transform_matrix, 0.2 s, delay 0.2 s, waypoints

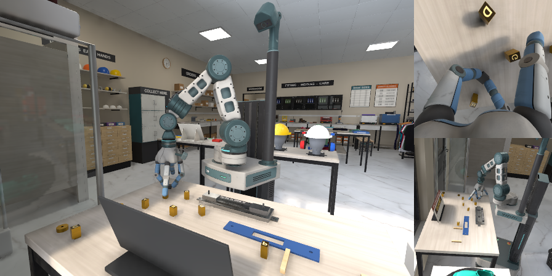R 390 -8 30, 1 0 -100, 81 -59 1, 15, tips 0 -17 157, 113 0 147, 0 17 157, -121 0 140. Base. Camera 765 706 324, -62 -77 -12, -78 63 1
matrix: 0.587 0.810 0.007 0.390 0.810 -0.587 0.000 -0.008 0.004 0.005 -1.000 0.030; gripper: 0.015; thumb: 0.000 -0.017 0.157; index: 0.113 0.000 0.147; middle: 0.000 0.017 0.157; ring: -0.121 0.000 0.140
base: 0.000 0.000 0.000

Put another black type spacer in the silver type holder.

matrix: 0.898 0.440 0.007 0.378 0.440 -0.898 -0.005 0.041 0.004 0.007 -1.000 0.080; gripper: 0.001; thumb: 0.000 -0.011 0.154; index: 0.114 0.000 0.147; middle: 0.000 0.007 0.152; ring: -0.126 0.000 0.136
base: 0.000 0.000 -0.001
